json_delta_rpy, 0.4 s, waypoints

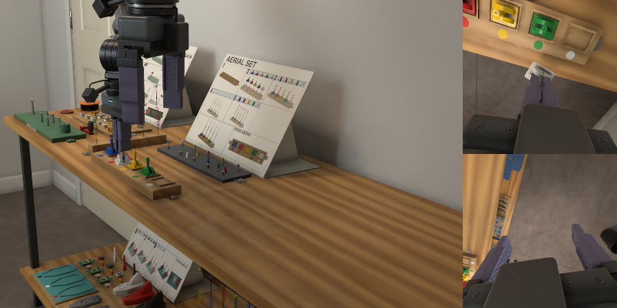R 523 -226 1100, 0 0 -100, 0 -100 0, 94. L 180 200 893, 1 0 -100, 91 -42 0, 7. Base. Camera 928 -904 1268, -38 88 -29, 92 40 2

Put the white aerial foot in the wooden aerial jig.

{"right": {"position": {"x": -0.2, "y": -0.1, "z": 0.1}}, "left": {"position": {"x": 77.0, "y": 29.1, "z": -25.8}, "rotation": {"roll": -0.1, "pitch": 0.4, "yaw": 13.6}, "grip": 0.00}}
